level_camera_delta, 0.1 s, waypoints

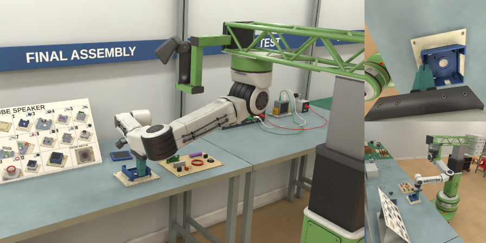R -148 691 1419, -1 100 0, -55 0 83, 2. Base. Camera 732, 1 31 95, 100 -3 0

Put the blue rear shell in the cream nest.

R500500500500500500514 B500500500
